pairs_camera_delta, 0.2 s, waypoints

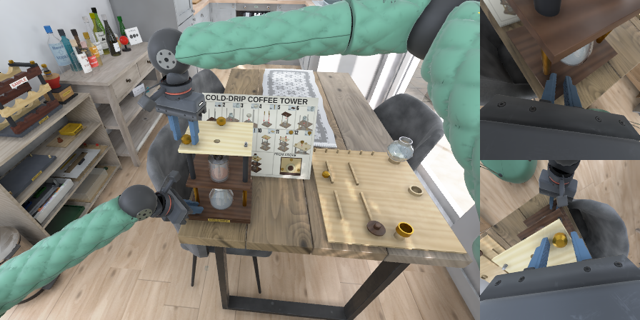R -140 -60 614, 0 75 66, -93 -25 28, 42. L -137 151 752, 54 22 81, 65 50 -57, 16. Base. Camera 652, 0 -75 -66

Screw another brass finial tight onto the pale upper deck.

R: position x=+0 y=+0 z=+0 rotation rx=+0.0 ry=-19.7 rz=-18.0 | L: position x=+0 y=+5 z=+4 rotation rx=-0.5 ry=-0.3 rz=+0.3 | base forward=+0 left=+0 turn_left=+0.0
